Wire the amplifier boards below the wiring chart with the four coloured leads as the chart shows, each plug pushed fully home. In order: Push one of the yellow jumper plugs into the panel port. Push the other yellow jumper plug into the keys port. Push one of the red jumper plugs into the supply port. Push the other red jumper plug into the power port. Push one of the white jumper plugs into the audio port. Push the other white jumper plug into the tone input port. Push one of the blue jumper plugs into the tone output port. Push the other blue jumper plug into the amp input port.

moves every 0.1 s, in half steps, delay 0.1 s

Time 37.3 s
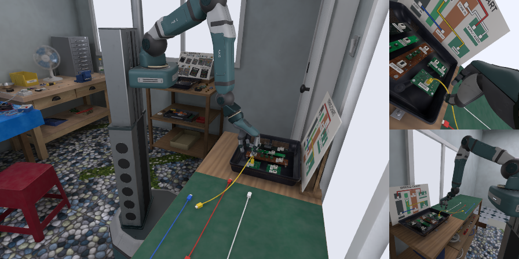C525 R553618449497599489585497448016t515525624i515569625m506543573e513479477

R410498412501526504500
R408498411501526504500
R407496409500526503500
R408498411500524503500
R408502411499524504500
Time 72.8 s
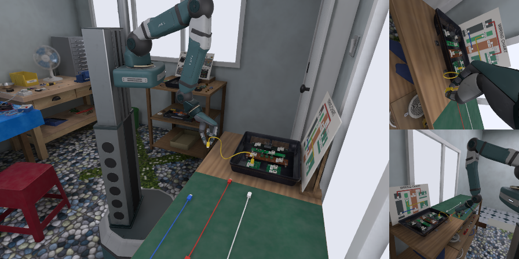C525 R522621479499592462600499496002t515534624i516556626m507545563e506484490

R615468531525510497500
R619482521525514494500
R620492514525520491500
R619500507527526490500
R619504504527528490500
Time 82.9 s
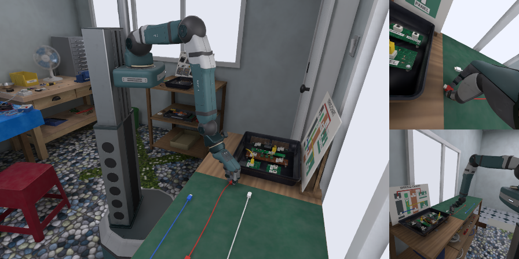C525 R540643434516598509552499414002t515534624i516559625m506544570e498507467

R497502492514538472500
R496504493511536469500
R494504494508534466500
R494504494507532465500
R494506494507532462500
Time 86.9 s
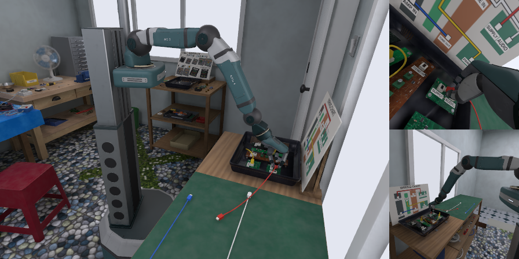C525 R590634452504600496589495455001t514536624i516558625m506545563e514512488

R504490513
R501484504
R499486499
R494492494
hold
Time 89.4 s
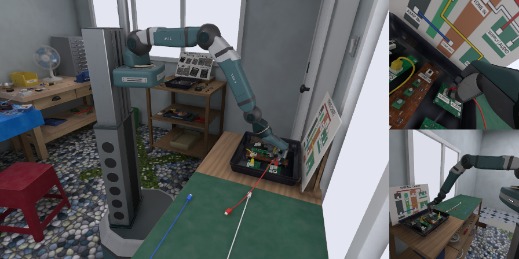C525 R592633456506600499588494453000t515537624i516558625m506544564e515512490

R497518500
R497518500
R497516500
R496516499
R496518499
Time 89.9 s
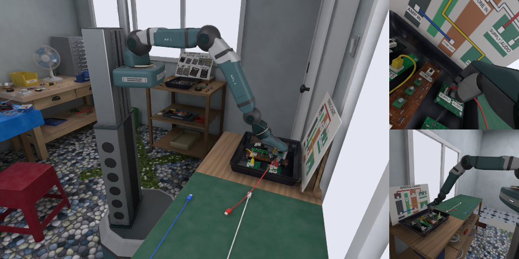C525 R592635456506600499588494453000t516537624i516558625m506545563e515513490

R496520499
R496522499
Rt505536481i507465480m500500499
hold
hold
R493520499
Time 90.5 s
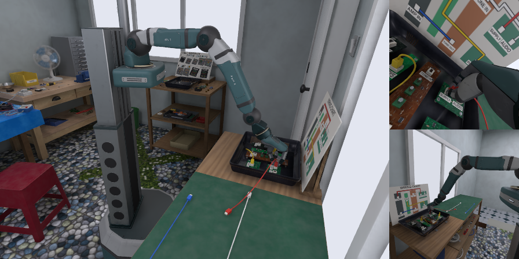C525 R592635456507600499588494453000t516537624i516558625m506545562e515513490

R501504499500500500500t504535482
R499508499501500501500t503525489i505475488m500500502
R494514497t501505497i501494497m500498506
R493514499t500491500i500509500m500499508
R494512497t499488501i499511501
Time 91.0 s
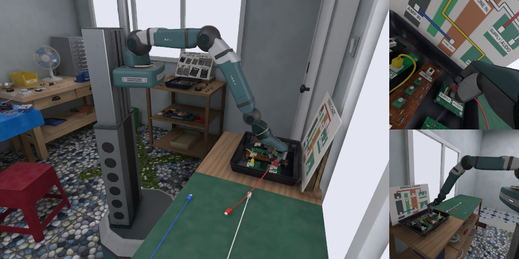C525 R591635456506600499588494453000t516536623i516559625m506544566e515513490

R496506499501500501500t499487501i499510500m500500504
R500492500t499494500i499505500m500500504
R500474500t500499500i500501500m500500505
R499454499i500499500m499501506
R486430486499502501500m500500502
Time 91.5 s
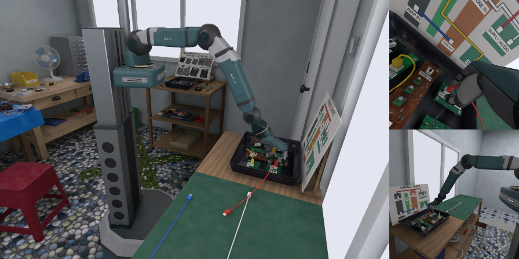C525 R591633456506600500588495453017t515525624i515570625m507544574e515511489

R469418469499504501500m500500499
R444440445499508504500
R423472424497512506500
R413490412497514506500
R411496410496514507500
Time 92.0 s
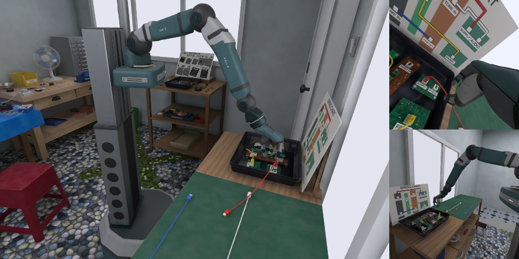C525 R577618442503600497585496447016t515525624i515569625m506544574e508495485

R410498412496512507500
R410498409496514507500
R410498409499514507500
R408498411499514507500
R408502410497514506500
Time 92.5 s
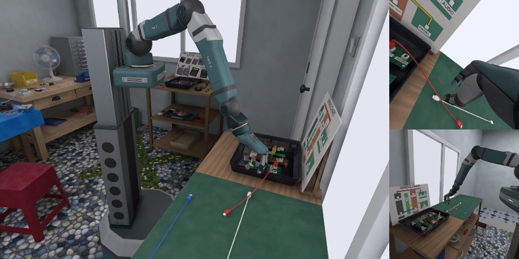C525 R551618416496600494576500435016t515525624i515569625m506544574e495491470

R410510412497514506500
R421532423497512506500
R436550437497508506500
R456552457499506504500
R473540473
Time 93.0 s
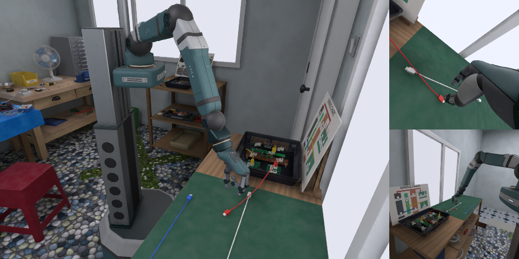C525 R533627398490599494569502428016t515525624i515569625m506544574e486500459

R486522486497502500500
hold
hold
hold
R499518499
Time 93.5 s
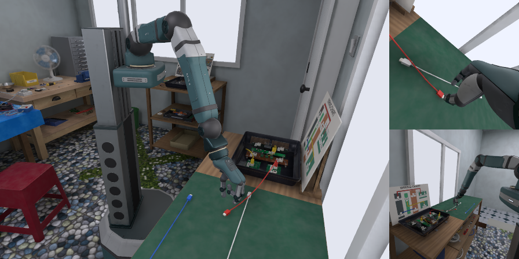C525 R531629396491599493569501427016t515525624i515569625m506544574e486503458

R500536497
R499546496499500499500
R499548496
R499538499
R500524500
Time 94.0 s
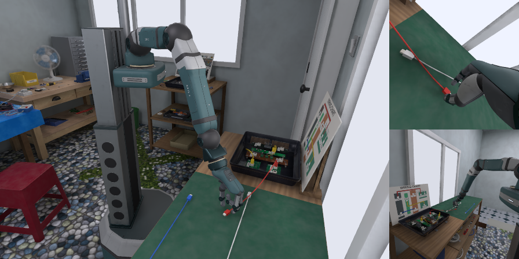C525 R531640395491599492569501427016t515525624i515569625m506544574e486513457

R500512500
hold
hold
R497502503t500505500i500496500
R497504503
R497504503i500496500
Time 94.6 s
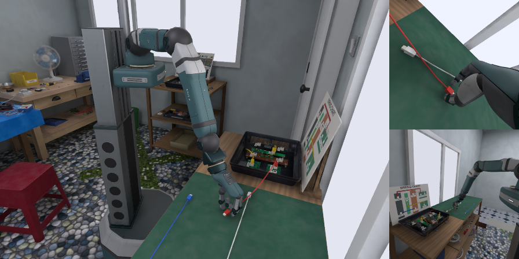C525 R530642395491599492569500427013t515527624i515567625m506544574e486515457

Rt500504500i500496500
Rt500504500i500496500
Ri500496500
Rt500504500i500496500
Rt500504500i501496500
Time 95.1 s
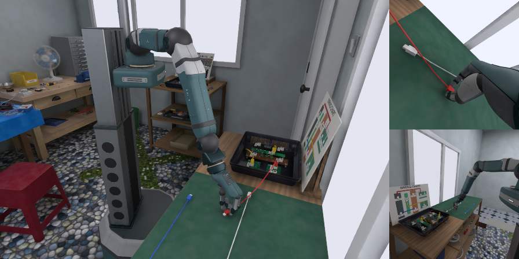C525 R530643395491599492569500427004t515533624i515561625m506544574e486515457

Rt500504500i501495500
R503502500494490503500t500502499i500498499
R506502500486476511500t500502499i500497499m500500498
R507502501480466517500m500500497
R508502500476462519500t500504499i500496499m500500497
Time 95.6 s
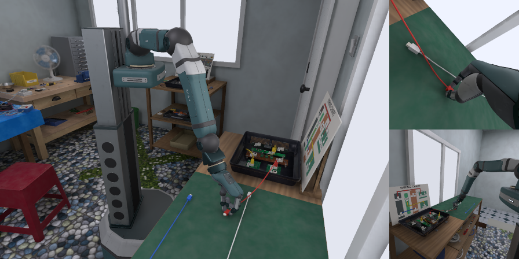C525 R531643395487598484577500436002t515534624i516559625m506544573e487515457

R510504501472462517500m500500497
R509504503470462516500
R507504504468464516500
R507506504463466515500
R506506506462468513500
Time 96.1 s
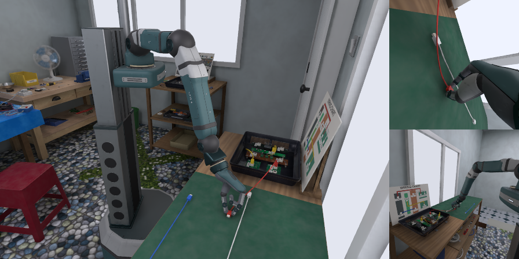C525 R533643394483586451594499467002t515534624i516559625m506544570e489518459

R504506507459472510500
R504506504461476509500
R503506503463480506500
R500504503473488505500
hold
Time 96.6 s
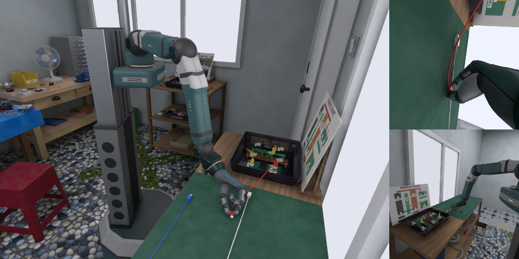C525 R534643394491564424599500488002t515534624i516559625m506544570e491524460

R500500500497498500500
hold
hold
R500484500507504499500t502509498i501493498m500500499
R501460499516508496500t503514496i502489496m500500497
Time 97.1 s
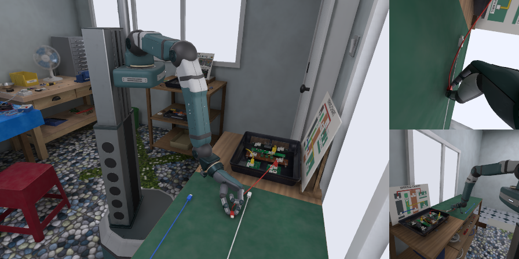C525 R534643395492560421600500491002t515534624i516559625m506544570e491524460

R516438515523508494500t502515495i502486495
R539426546531506491500m500500497
R559426571534504491500m500500497
R570434585532502493500m500500497
R576440594531500494500m500500497
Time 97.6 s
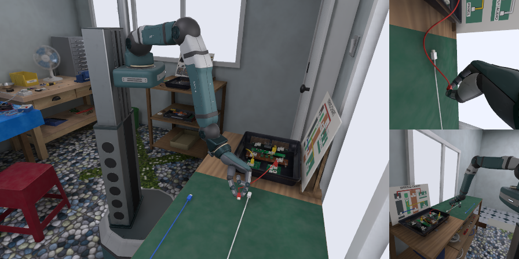C525 R543626406493578438599497484000t515536624i516559625m507544565e496500467

R579444597532502495500
R582454600531504494500
R583470604530504490500
R585486608530506490500
R586496607531510488500
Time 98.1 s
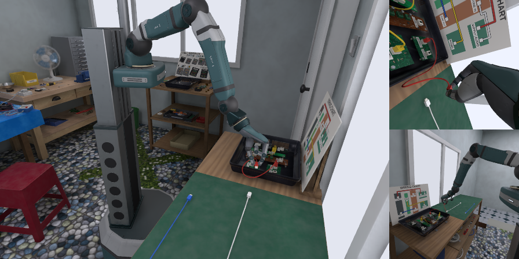C525 R562615431497592460598495481000t515536624i516559625m507544563e502489479

R586498607530510487500
R586498609530510490500
R586498609531510491500
R585500608530512493500
R583506607527510493500
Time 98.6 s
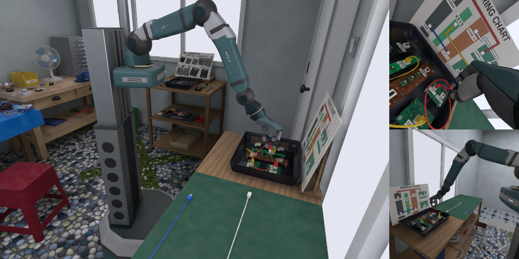C525 R585615461503599487595493470000t515536624i516559625m507544563e511491493

R583514607525510491500
R583524607523508491500
R580534604518504493500
R573544594514502491500
R562550580513502493500
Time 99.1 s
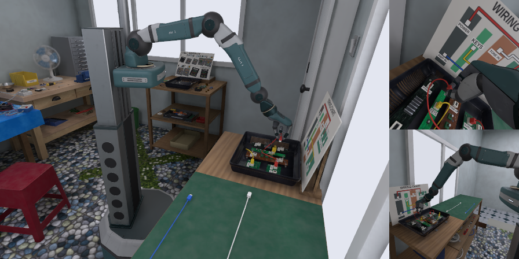C525 R609621492509599511592495461000t515536624i516559625m507544563e521506509

R542550555508500494500
R521544524
R506534503500500497500
R499524496
R497514492500502500500
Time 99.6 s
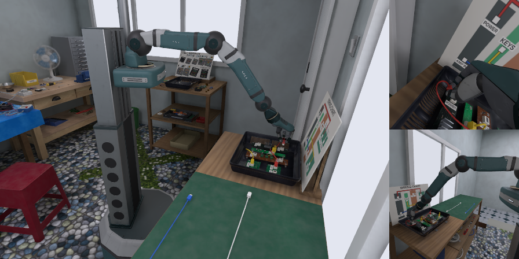C525 R617632502512598516592495460000t515536624i516559625m507544563e523520512

R494506489
R494500486500502500500
R494496486500502497500
R494496486500502500500
R494496486500502500500
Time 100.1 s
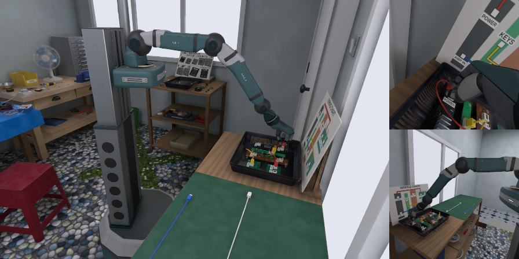C525 R616633499513598515591494459000t516536624i516559625m507544563e522519511

R496494487500502500500
R497488492
R493486490500502500500
R487488482500504500500
R488492480
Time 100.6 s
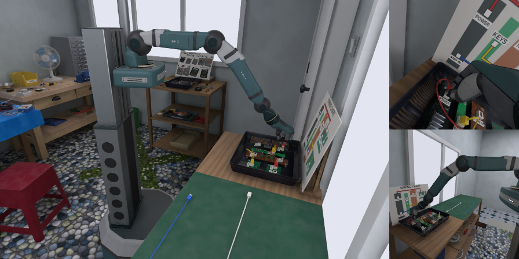C525 R614631496514598515590494457000t516536624i516559625m507544563e522515509

hold
hold
hold
hold
R502504510499498501500
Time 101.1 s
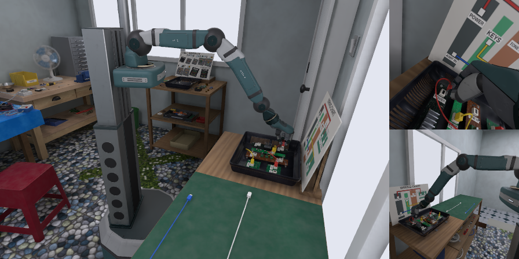C525 R613630494513598515590494456000t516536624i516559625m507544563e522515508

R506508520499494504500t501511496i502488496m500501499
R507510515t501510497i502489497
R506510506t501509497i502490497
R503508500
R500504497i501491497
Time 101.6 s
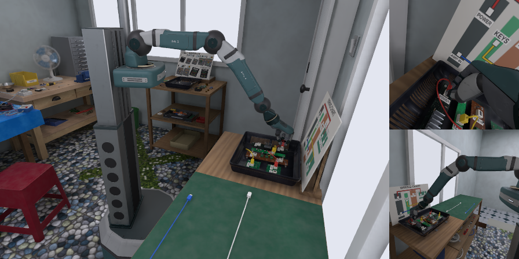C525 R614632496511598515591496458001t516536624i516559626m507545562e522518510

R496504496t501508498
R496504493t500508498
Ri501492497
R497504497500500500500
hold
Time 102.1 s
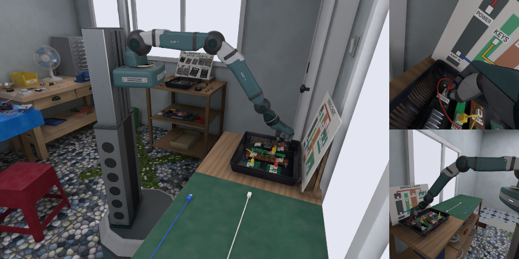C525 R614633496511598514591496458002t516535624i516558625m507545562e522518509

R499502499
Rt500512496i502489496m500500501
R500508500t502523491i504478491m500499502
R499514501t504535483i507467483
R499516501t504536481i507465480
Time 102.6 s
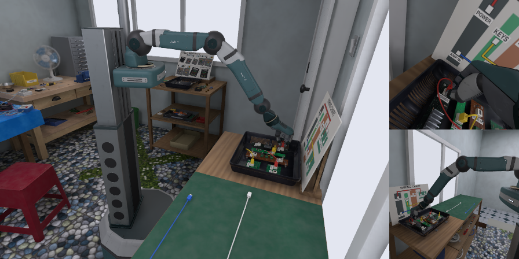C525 R614633496511598514591496458001t516536624i516558625m507545563e522518509

R496520501m500501499
R496520501
R496520501
R497522503
R497524503
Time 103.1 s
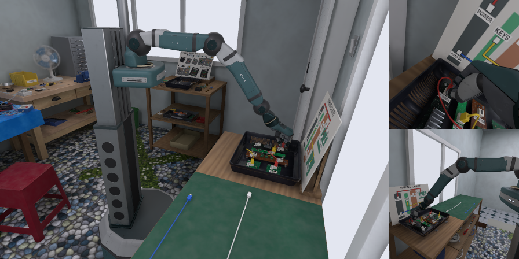C525 R614634496512598514591495458000t516538624i516558625m507545563e522520509

hold
R497520503
R497522503
R496522504
R497522506
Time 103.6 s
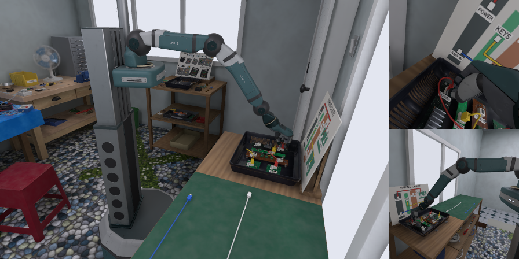C525 R613635496512598514591495458000t516538624i516558625m507545563e522520509

hold
hold
R500508503t502518493i503481492
R499514504t501500500i500499500
R497514506t500498500i500502500
Rt500496500i500504500
